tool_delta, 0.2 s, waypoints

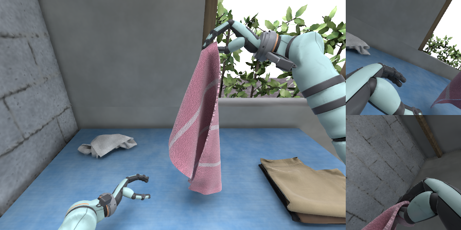R 83 41 429, -88 45 17, -41 -88 22, 0, tips 14 34 103, 18 42 104, 3 40 106. L -91 479 384, 94 28 20, 21 0 -98, 56, tips 13 -5 105, 18 -74 105, 4 -74 105. Base. Head 0 20. Camera 1394, 0 46 89, 100 0 0

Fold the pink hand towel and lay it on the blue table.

R499500500500499501500t505536475i498477485m502484490 L500500500500500500501t500500500i500501501m500500500 B501500500
